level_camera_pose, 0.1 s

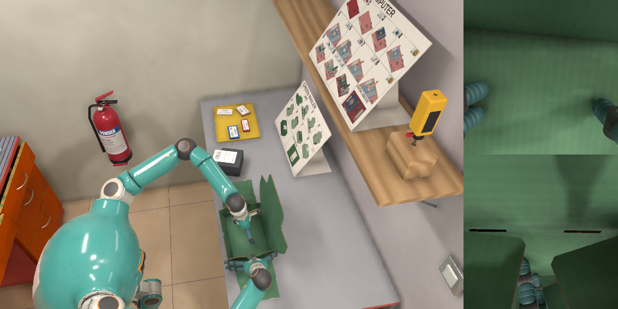R 8 1375 707, -14 70 70, -97 4 -23, 126, tips 0 -102 125, 12 102 129, -12 103 128. L 4 1384 838, 21 98 6, 22 1 -98, 91, tips 0 54 146, 12 -52 147, -12 -57 145. Base. Camera 1404, -4 73 68, 100 5 0
R502844427486570570403504477126t500500500i500500500m500500500 L501846459521598506522501402091t500500500i500500500m500500500 B500500500

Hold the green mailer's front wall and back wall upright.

R502843428488570570402503480126i500487508m500499501 L501850460520598506522501402089m500505502
